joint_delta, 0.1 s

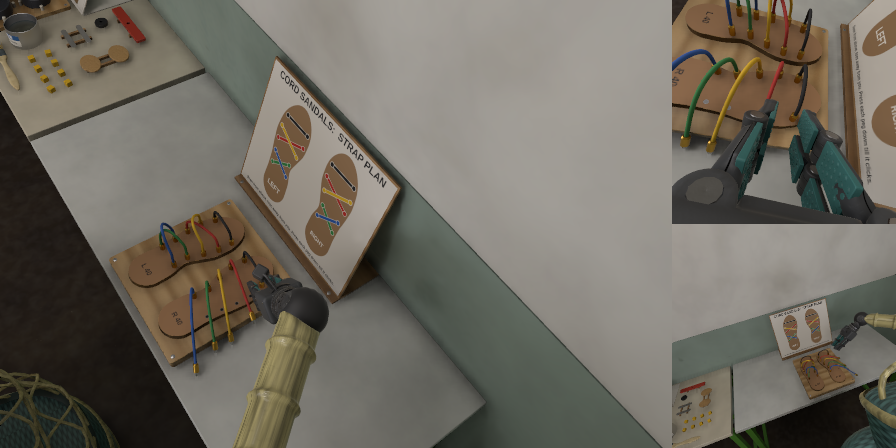R joints 117 59 64 105 -44 -57 -57, 725 -202 118, 3 66 -75, 100 -5 0, 25. Torso joints 513. Base. Camera 456 -715 1206, 37 43 -82, 83 -55 8

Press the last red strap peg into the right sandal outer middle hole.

R572489450555392481650500 B500500500
